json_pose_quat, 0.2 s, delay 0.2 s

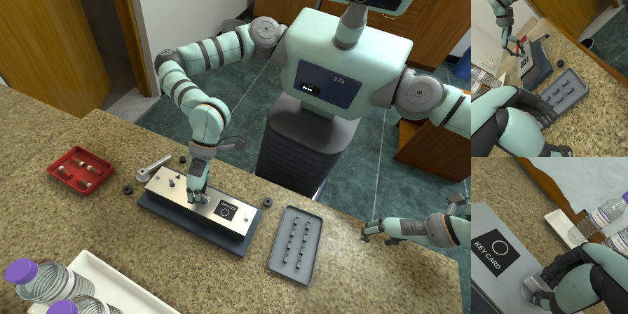R 612 -128 86, -1 3 -100, 99 17 0, 6, tips 14 29 104, 20 48 104, 6 47 105. L 489 281 112, 1 0 -100, -29 96 0, 34, tips 13 -16 105, 20 -62 105, 5 -63 105. Base. Camera 852 72 646, -56 -27 -79, -52 85 8
{"right": {"position": [0.612, -0.128, 0.086], "rotation": [0.012, -0.645, -0.764, -0.010], "gripper": 0.006, "thumb": [0.014, 0.029, 0.104], "index": [0.020, 0.048, 0.104], "middle": [0.006, 0.047, 0.105]}, "left": {"position": [0.489, 0.281, 0.112], "rotation": [0.003, -0.149, 0.989, -0.001], "gripper": 0.034, "thumb": [0.013, -0.016, 0.105], "index": [0.020, -0.062, 0.105], "middle": [0.005, -0.063, 0.105]}, "base": [0.000, 0.000, 0.000]}

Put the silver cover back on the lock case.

{"right": {"position": [0.612, -0.128, 0.079], "gripper": 0.000, "thumb": [0.015, 0.046, 0.098], "index": [0.018, 0.041, 0.101], "middle": [0.005, 0.039, 0.100]}, "left": {"index": [0.020, -0.063, 0.105], "middle": [0.005, -0.062, 0.105]}}
